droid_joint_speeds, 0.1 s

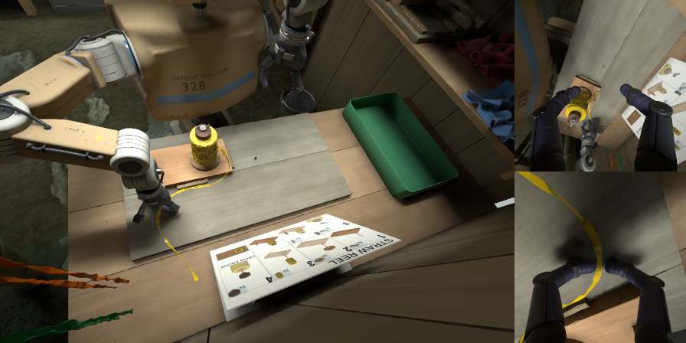R joints 116 44 -117 118 -73 9 -60, 356 -300 821, 0 0 -100, -74 -67 0, 12, tips 0 -14 130, 0 14 130. L joints 164 0 -116 87 -71 71 10, 309 88 1123, 1 0 -100, 95 31 1, 60, tips 0 39 146, 0 -38 147. Torso joints 392. Base. Camera 659 -266 1558, -33 36 -87, 51 85 16

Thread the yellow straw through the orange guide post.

[0.07, 0.00, 0.03, -0.01, -0.05, 0.08, -0.01, 0.90, 0.000, 0.000, 0.000, 0.000, 0.000, 0.000, 0.00, 0.00, 0.00, 0.00, 0.00, 0.00, 0.00, 0.52, 0.000, 0.000, 0.000, 0.000, 0.000, 0.000, 0.000, 0.000, 0.000, 0.00]
